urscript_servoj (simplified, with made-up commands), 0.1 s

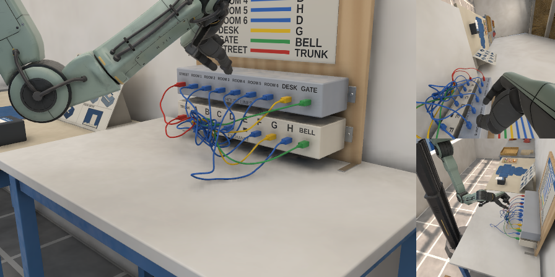R joints 57 16 110 60 -100 -109, 522 -314 251, 68 -24 -69, 43 90 10, 15, tips 19 32 149, 21 80 150, 8 52 89, -13 49 80. Torso joints 757. Base. Camera -422 -690 366, 88 38 -27, 39 -92 -2
servoj([0.9915, 0.2840, 1.9154, 1.0542, -1.7426, -1.9040])
rq_move(222)
set_thumb([0.019, 0.032, 0.149])
set_index([0.021, 0.080, 0.150])
set_middle([0.008, 0.052, 0.089])
set_ring([-0.013, 0.049, 0.080])
set_torso([0.757])
set_base([0.000, 0.000, 0.0000])

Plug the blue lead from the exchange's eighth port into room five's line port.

halt
